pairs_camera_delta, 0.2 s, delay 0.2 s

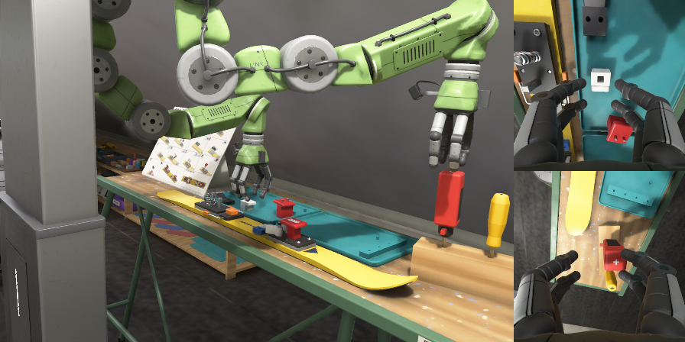R 364 -21 856, -6 98 20, 55 -13 82, 61, tips 18 -38 146, 18 39 146, -18 39 146, -18 -39 146. L -17 68 1323, -4 98 21, 75 -11 65, 40, tips 18 29 146, 18 -27 146, -18 -27 146, -18 27 146. Base. Camera 1249, 4 -98 -20

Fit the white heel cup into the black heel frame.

R: position x=+0 y=+0 z=+0 grip=+1 thumb thumb_x=+0 thumb_y=-1 thumb_z=+0 index index_x=+0 index_y=+0 index_z=+0 middle middle_x=+0 middle_y=+0 middle_z=+0 ring ring_x=+0 ring_y=+0 ring_z=+0 | L: position x=-1 y=+25 z=+5 rotation rx=+0.1 ry=+0.6 rz=-0.3 grip=+1 thumb thumb_x=+0 thumb_y=-1 thumb_z=+0 index index_x=+0 index_y=-1 index_z=+0 middle middle_x=+0 middle_y=-1 middle_z=+0 ring ring_x=+0 ring_y=+1 ring_z=+0 | base forward=+0 left=+0 turn_left=+0.0
